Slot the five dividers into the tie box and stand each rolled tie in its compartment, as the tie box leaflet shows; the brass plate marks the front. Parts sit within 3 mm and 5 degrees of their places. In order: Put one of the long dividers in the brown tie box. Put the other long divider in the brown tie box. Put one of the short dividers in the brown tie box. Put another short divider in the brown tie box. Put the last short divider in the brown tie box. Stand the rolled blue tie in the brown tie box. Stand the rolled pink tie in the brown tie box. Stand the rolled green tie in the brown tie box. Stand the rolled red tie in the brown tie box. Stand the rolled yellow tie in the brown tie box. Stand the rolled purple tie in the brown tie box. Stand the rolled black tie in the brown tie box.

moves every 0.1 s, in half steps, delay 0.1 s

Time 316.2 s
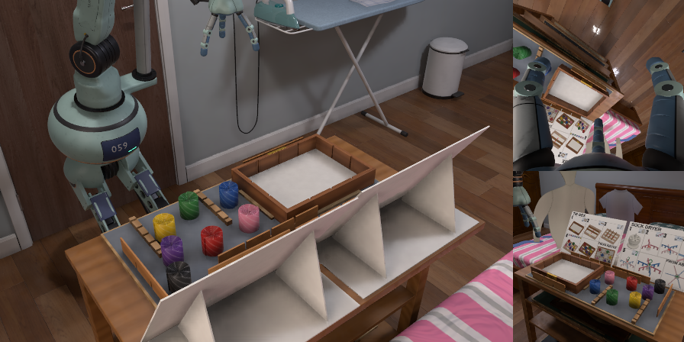C534 R476631599500600500572500569142t500418647i571541647m429541647e394568629

hold
B504500499
B513499496
B526498493
B539497490
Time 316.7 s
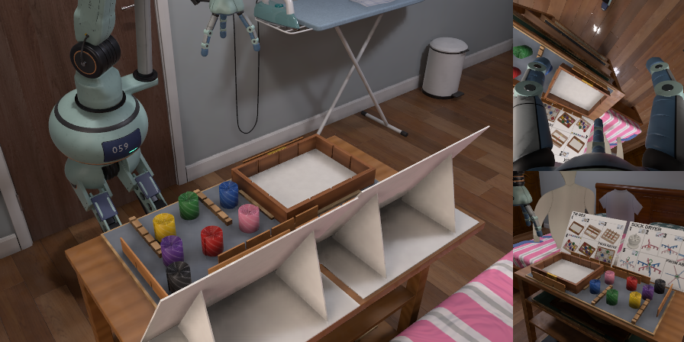C534 R477630597501600500573500568142t500418647i571541647m429541647e395568627

B549497487
B556496485
B561496484
B562496484
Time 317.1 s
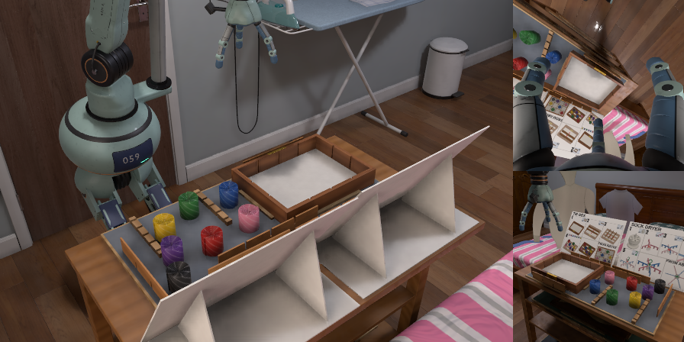C534 R490631575500600500576500565142t500418647i571541647m429541647e407568611

B560495484
B556495485
B548497487
B538498489
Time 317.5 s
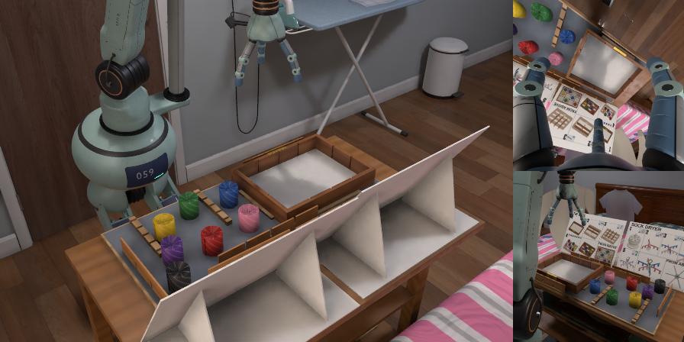C534 R504631546500600500579500561142t500418647i571541647m429541647e426568584

B527498492
B514499496
hold
hold
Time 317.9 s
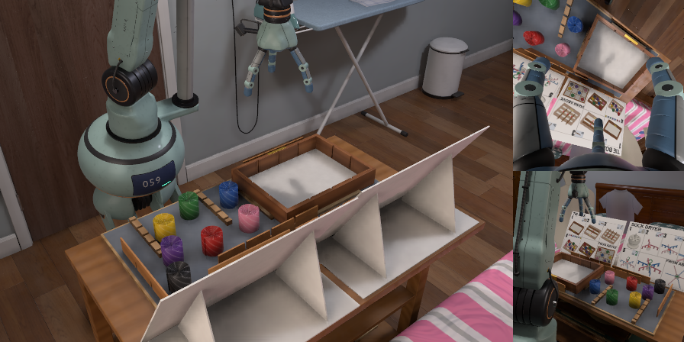C534 R508631537500600500580500560142t500418647i571541647m429541647e430568577

hold
hold
hold
hold
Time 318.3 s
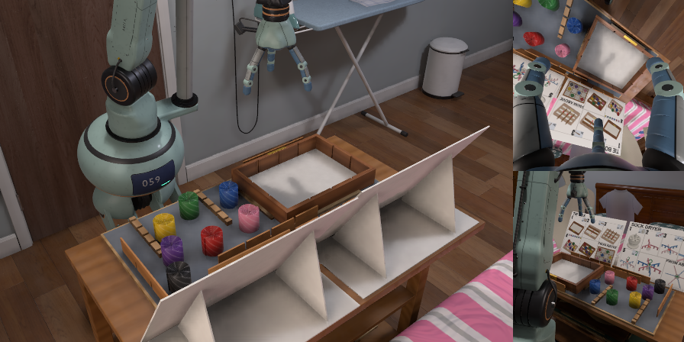C534 R508631539500600500580500560142t500418647i571541647m429541647e430568577

hold
R507514492500488500500t500512500i490494500m510494500
R517532481500474500500
R531552467500460500500t500510499i491495499m509495499
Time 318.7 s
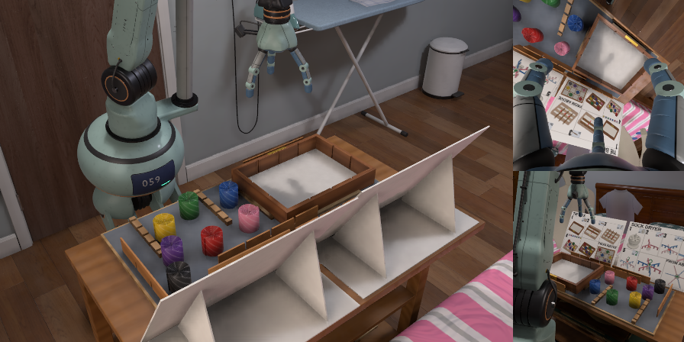C534 R509633537500600500576500565134t500425647i565537647m435537647e430568577

R539568458500446500500t500507499i491495499m509495499
R543578453500438500500t500506500i490495500m510495500
R547584450498434499500t500505500i489494500m510494500
R549584449498432499500t500506500i489494500m511494500
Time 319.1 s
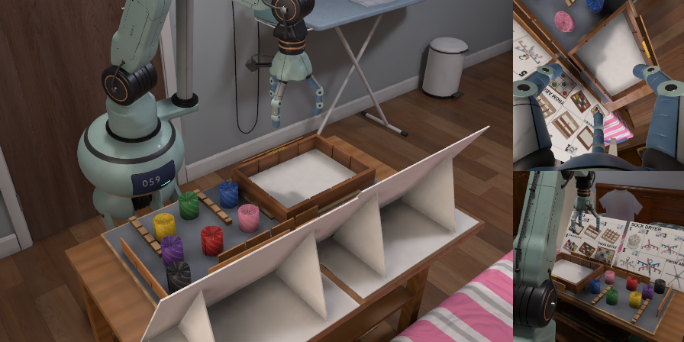C534 R517648528500600500543500591109t500435647i553531647m447531647e441574571

R547584448499432497500t500507500i490494500m510494500
R547584448499432497500t500508500i490494500m510494500
R547586448498432499500t500509500i490494500m510494500
R549584449498432499500t500509500i490494500m510494500
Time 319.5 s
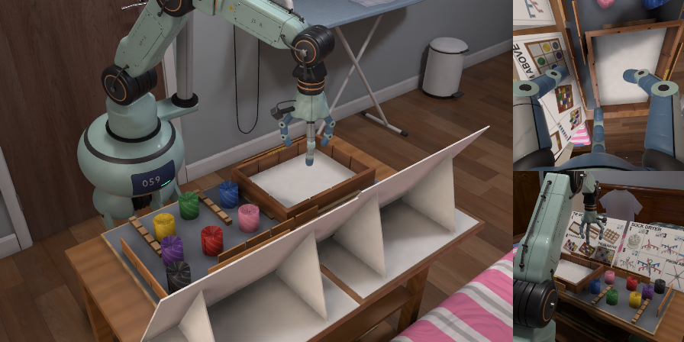C534 R528667516500600500492500600084t500444647i541524647m459524647e454584562

R548584451499434497500t500509500i490494500m510494500
R542580455499442497500t500511500i490494500m510494500
R532572464498452499500t500512500i489494500m511494500
R520560478498472499500t500512500i489494500m511494500
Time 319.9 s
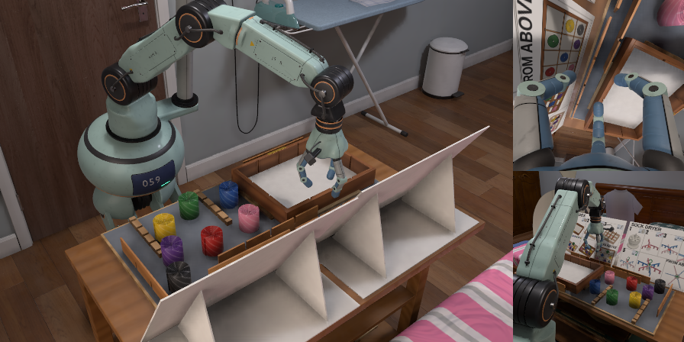C534 R537685506500600500447500585057t500457647i529517647m471517647e466600553

R509544493499490497500t500512500i489494500m511494500
R502522501t500512500i491495500m509495500
Rt500512500i495497500m505497500
R500500500t500512500i497498500m503498500
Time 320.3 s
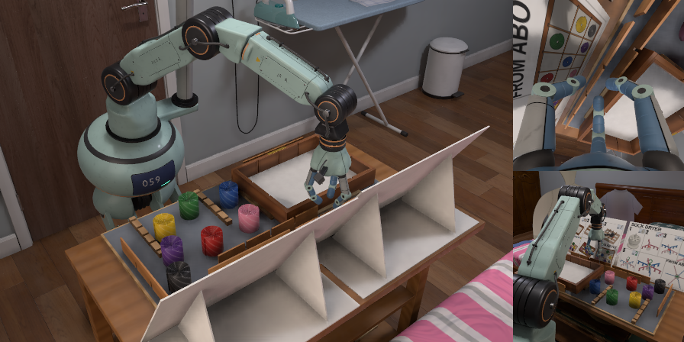C534 R539693504500600500440500580029t500472647i517510647m483510647e469606551

Rt500503499i494496498m506496498
Rt500510495i484491491m516490491
Rt500503499i496498498m504498498
Rt500509497i493496496m508496496
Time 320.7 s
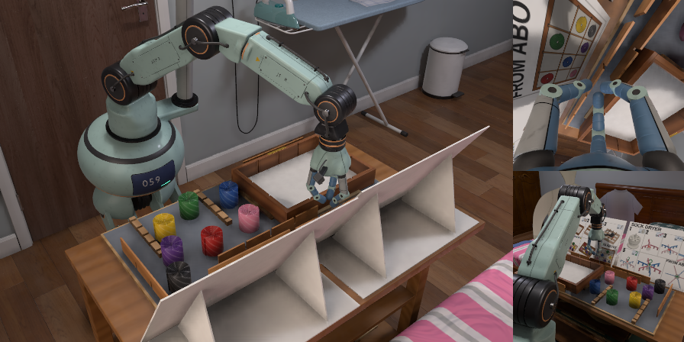C534 R539693504500600500440501580006t500483644i507504643m493504643e469606551

Rt500512496i489494493m511494493
Rt500497502i505503503m495503503
Rt500494504i509506505m491506505
hold
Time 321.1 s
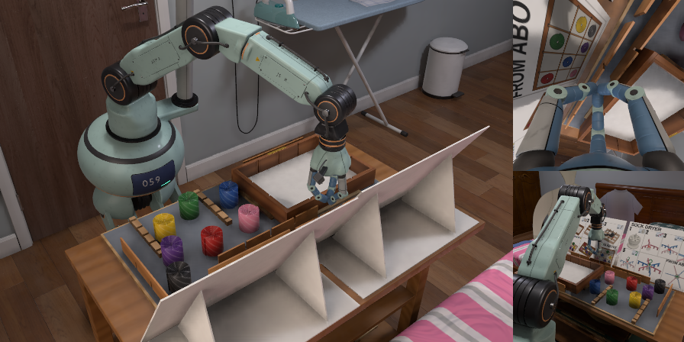C534 R539693504500600499440501580005t500487644i508504643m492504643e469606551

hold
hold
hold
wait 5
R498520499
